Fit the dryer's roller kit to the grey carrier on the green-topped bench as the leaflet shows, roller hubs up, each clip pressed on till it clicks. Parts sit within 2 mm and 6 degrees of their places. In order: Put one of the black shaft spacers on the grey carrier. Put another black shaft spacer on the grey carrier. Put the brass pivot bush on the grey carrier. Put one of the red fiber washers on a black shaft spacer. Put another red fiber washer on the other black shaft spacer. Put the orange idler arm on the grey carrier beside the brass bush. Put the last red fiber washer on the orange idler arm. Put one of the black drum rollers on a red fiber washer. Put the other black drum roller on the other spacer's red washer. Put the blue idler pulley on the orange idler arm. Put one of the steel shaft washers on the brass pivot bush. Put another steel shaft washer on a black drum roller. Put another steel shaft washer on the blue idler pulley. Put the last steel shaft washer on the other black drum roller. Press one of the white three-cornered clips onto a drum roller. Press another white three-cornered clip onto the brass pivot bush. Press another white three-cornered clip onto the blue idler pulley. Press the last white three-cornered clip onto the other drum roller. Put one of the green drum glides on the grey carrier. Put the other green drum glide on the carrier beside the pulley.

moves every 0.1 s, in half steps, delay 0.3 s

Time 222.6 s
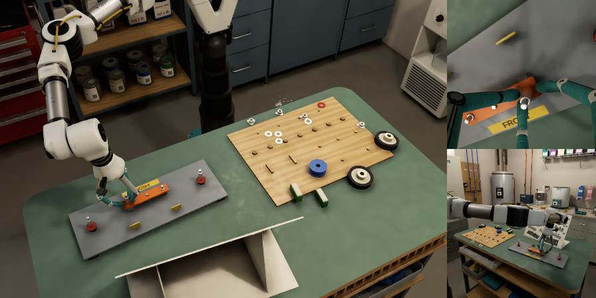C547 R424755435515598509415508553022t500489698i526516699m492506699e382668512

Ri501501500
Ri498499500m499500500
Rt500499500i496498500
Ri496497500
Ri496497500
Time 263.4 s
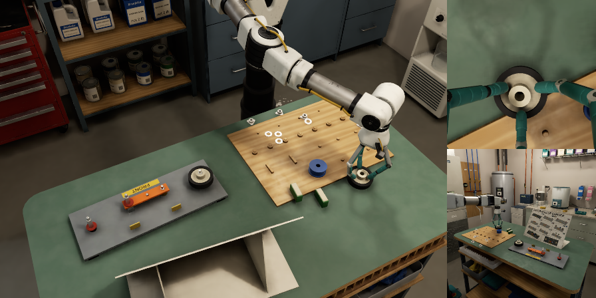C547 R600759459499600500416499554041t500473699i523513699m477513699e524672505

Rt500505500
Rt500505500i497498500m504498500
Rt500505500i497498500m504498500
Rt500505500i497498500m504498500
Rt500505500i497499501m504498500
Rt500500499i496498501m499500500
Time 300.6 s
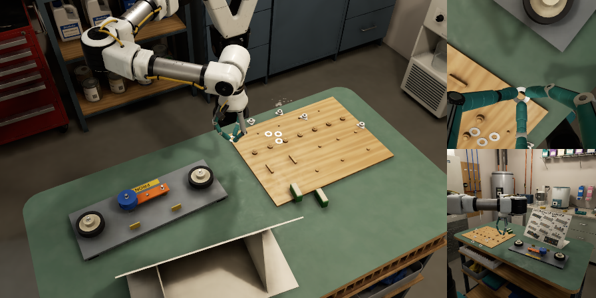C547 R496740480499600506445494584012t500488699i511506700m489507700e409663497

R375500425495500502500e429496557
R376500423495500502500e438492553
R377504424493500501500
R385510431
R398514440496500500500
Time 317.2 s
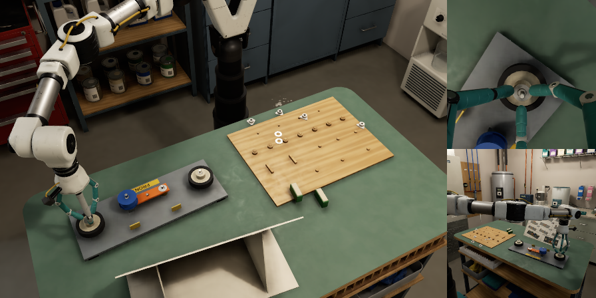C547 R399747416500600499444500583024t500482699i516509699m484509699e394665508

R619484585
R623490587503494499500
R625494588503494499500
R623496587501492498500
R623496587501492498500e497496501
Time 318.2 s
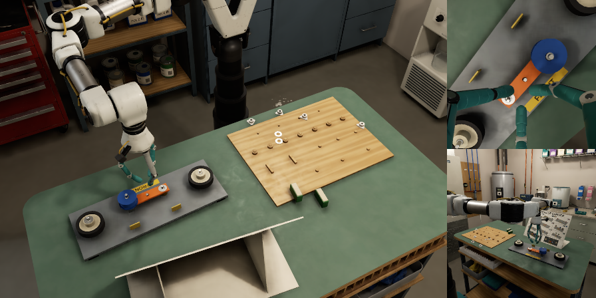C547 R440741444500600499438501578024t500482699i516509699m484509699e386663516

R624496586501492498500
R623498587501492498500
R623498587
R623498587500494500500
R623498587500494500500e565498449
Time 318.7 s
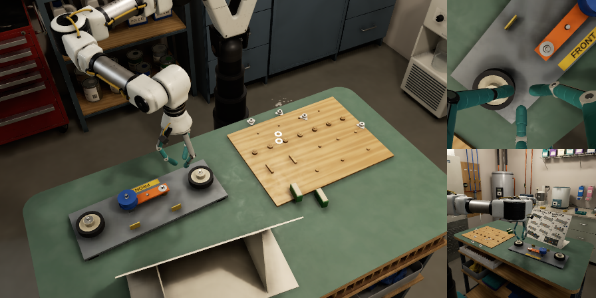C547 R467741462500600499434500575024t500482699i516509699m484509699e393663509

R624496586500492500500
R624496586501492498500
R624498586503492499500
R621498586
R621498586500494500500e608498451
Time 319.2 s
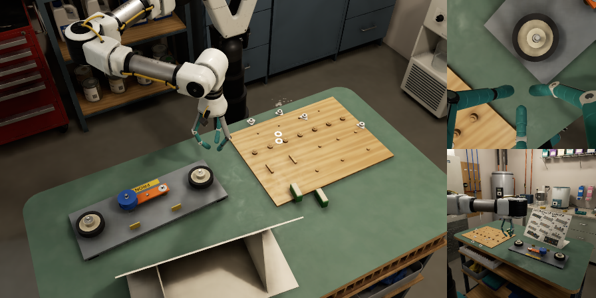C547 R489741476500600499431501572024t500482699i516509699m484509699e404663500

R621500586500494500500
R623502587500492500500
R624508586501492498500
R620516584
R606530576501494498500
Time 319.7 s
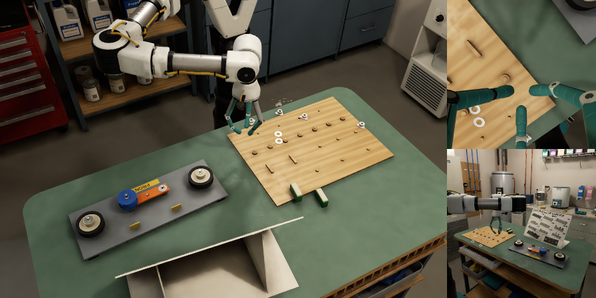C547 R513741493500600500427500569024t500482699i516509699m484509699e426663489

R590542564
R563550547500496500500
R541550530
R518538517
hold
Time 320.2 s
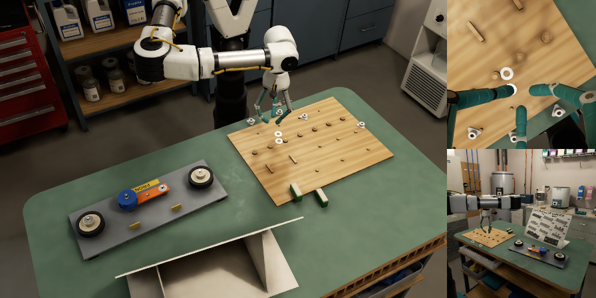C547 R536745508500600500425500566024t500482699i516509699m484509699e451666483

hold
hold
hold
hold
hold
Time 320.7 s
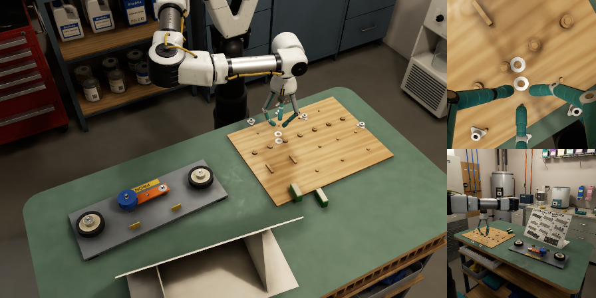C547 R541752511500600500424499565024t500482699i516509699m484509699e458670483

R502498501
R502500501
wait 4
R499508502
R499520502
R497534501498500499500
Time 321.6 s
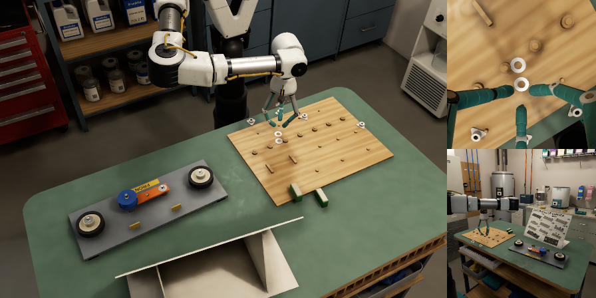C547 R541752511500600500424500565024t500482699i516509699m484509699e457670483

R499540502e495514502
R499542502
R501542503
R501534503
R501524503
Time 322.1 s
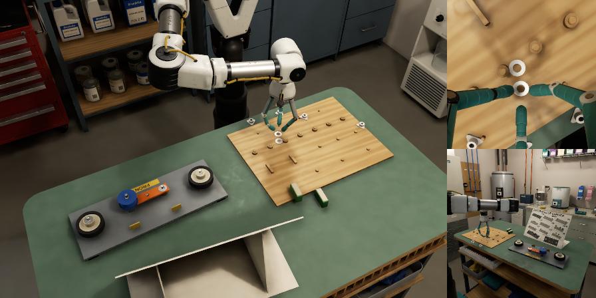C547 R540758511500600500424500565024t500482699i516509699m484509699e457672484

hold
hold
hold
hold
R501500503
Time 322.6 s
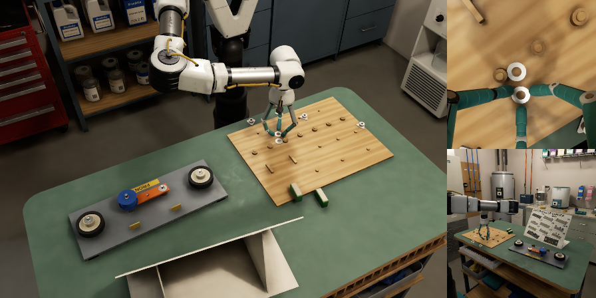C547 R541763511500600500424500565024t500482699i516509699m484509699e458675484

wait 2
Rt500505500i496498500m504498500
hold
Rt500505500
Rt500505500i496498500m504498500
hold
Rt500505500i496498500m504498500
R501502503t500501500i499500500m501500500
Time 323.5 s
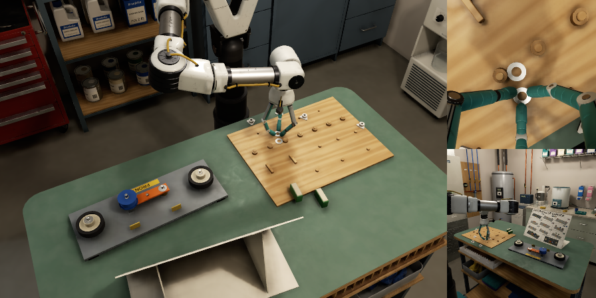C547 R541763511500600500424500565015t500487699i513507699m487507699e458675484

Rt500505498i494496498m506497498
Rt500508496i489493495m511494495
Rt500510496i487492495m512493495
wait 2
R499480502
R499454502
R492422498
R483400490
R458396476
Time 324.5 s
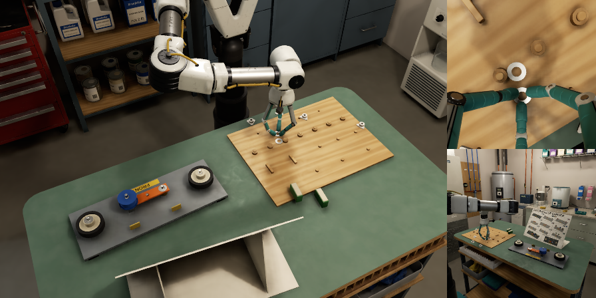C547 R540763511500600500424500565012t500489699i512507700m489507699e458675484

R433402460
R408424444
R392444435
R384466428e363476531
R381480426
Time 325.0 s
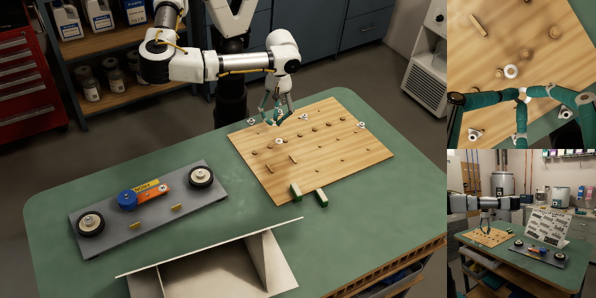C547 R535746507501600500424501565012t500490699i512507700m489507699e450666484

R381490426
R381494426
R379496425
R379498425
R379498425
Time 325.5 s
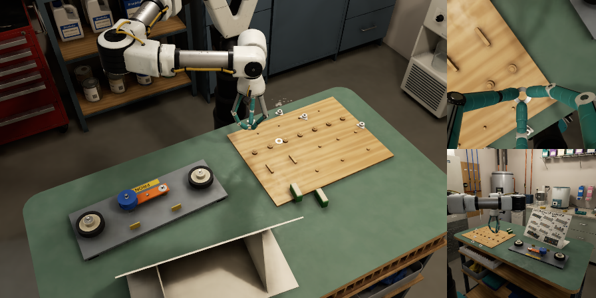C547 R513739493501600500424501565012t500490699i512507700m489507699e424662489

R379498425
R379498425
R377498424e425494559
R377498424
R379496425499500502500
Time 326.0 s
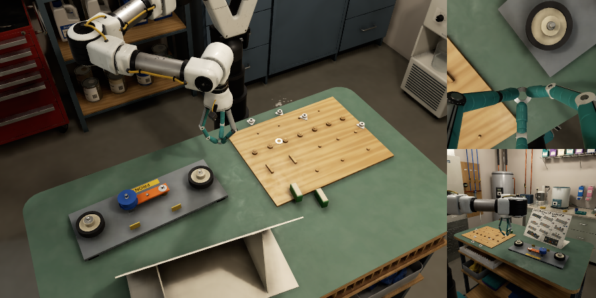C547 R489739478501600500424501565012t500490699i512507700m489507699e403663501

R379496425
R379498425
R379498425
R379498425
R379496425
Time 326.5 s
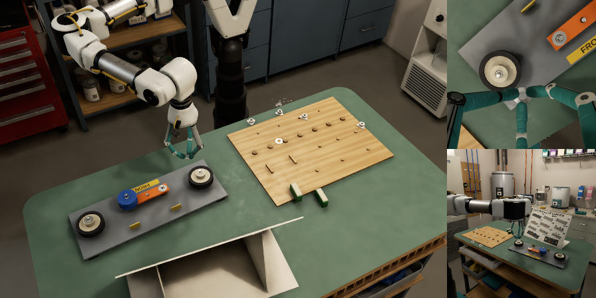C547 R462739461500600500424500565012t500490699i512507700m489507699e389662513

R381496426
R387496432
R399496439499500502500
R417498451
R436498462
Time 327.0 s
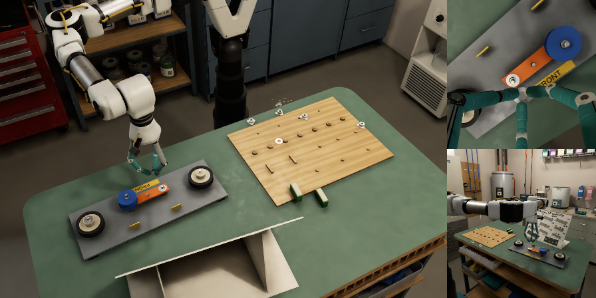C547 R438739445500600500424500565012t500490699i512507700m489507699e385663518

R461496476
R481496489
hold
hold
hold
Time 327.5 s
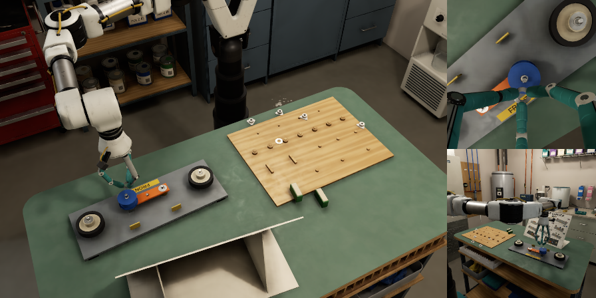C547 R424739437500600501424500565012t500490699i512507700m489507699e385663517

R501506498
R502518492
R503526490
R502530492e510498487
R502526497e508502493
R502522501e504498493
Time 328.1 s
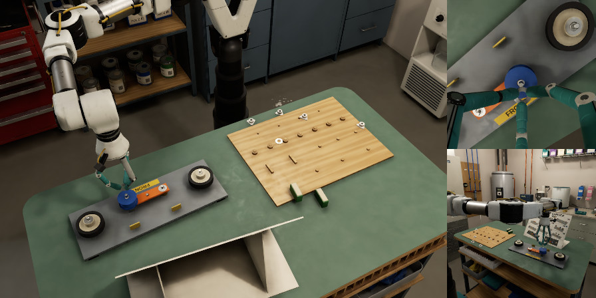C547 R423740435500600500424500565012t500490699i512507700m489507699e385663517

R501520503e504504497
R501518503
R501516503
R500514504
hold
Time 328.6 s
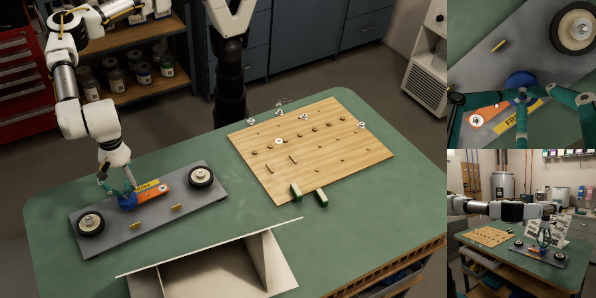C547 R423746434500600500424500565012t500490699i512507700m489507699e386663515

R500504504
hold
hold
hold
Ri487493495
